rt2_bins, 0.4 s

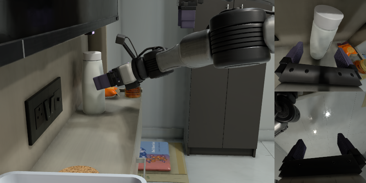R 465 -217 274, 0 0 -100, 0 -100 0, 94. L 700 -160 110, 89 -29 -34, -31 -95 0, 94. Camera 561 756 324, 5 -96 -26, -100 -5 0

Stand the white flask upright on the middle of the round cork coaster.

0 128 128 128 128 128 128 0 156 119 125 128 128 128 0
